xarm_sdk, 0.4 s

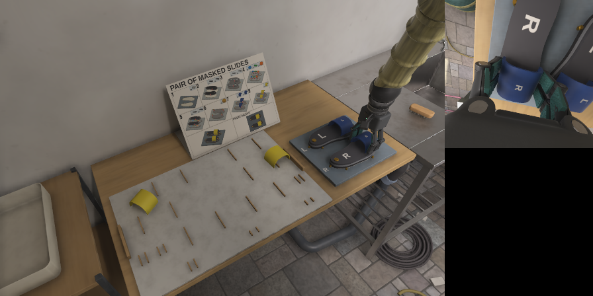R 283 -763 67, 0 0 -100, 79 -61 0, 70. Base. Camera 392 133 853, 33 -62 -71, -91 -41 -7
arm.set_servo_cartesian([283.2, -762.6, 67.4, 179.8, 0.1, 52.4])
arm.set_gripper_position(529)
base.move(0.0, 0.0, 0.0)

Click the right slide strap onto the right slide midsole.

arm.set_servo_cartesian([282.7, -762.1, 52.9, 179.8, 0.2, 52.4])
arm.set_gripper_position(464)
base.move(0.0, 0.1, 0.0)
